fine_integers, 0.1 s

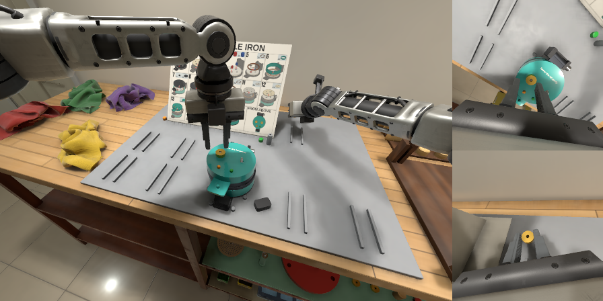R 728 -252 53, 78 3 -63, 4 -100 1, 24. L 449 29 137, 0 0 -100, 14 -99 0, 32. Base. Head 1 42. Camera 124 1 405, 74 1 -67, 2 -100 0
72823,-25153,5341,-28258,-644,-13465,2410,44863,2913,13662,-31317,-2236,-32,3173,0,0,0,183,7334

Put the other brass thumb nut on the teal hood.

68405,-22899,6766,-28152,-1798,-12970,2002,44702,6311,15362,-31315,-2226,-12,3173,-1,6,-4,179,7330
